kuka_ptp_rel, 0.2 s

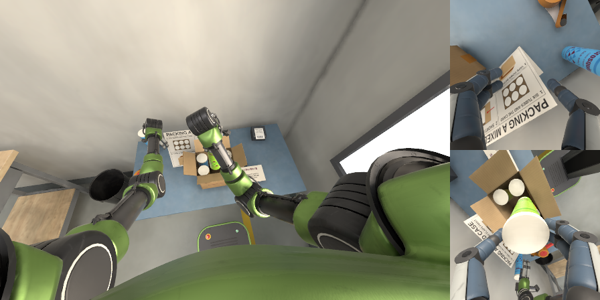R joints -33 19 117 -35 -110 -141, 499 -21 518, -2 1 -100, -89 45 2, 59, tips 0 -38 145, 12 38 146, -12 38 146. L joints 4 33 55 -27 -57 -136, 710 308 293, 0 0 -100, 77 64 0, 73, tips 0 46 145, 12 -45 147, -12 -44 147. Torso joints 838. Base. Camera 102 -10 1113, 51 -9 -86, -17 -99 0

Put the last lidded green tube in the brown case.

R: PTP_REL {A1 0.41, A2 -1.30, A3 -2.80, A4 0.40, A5 2.75, A6 3.90}
R: GRIP(43.9)
L: GRIP(74.1)
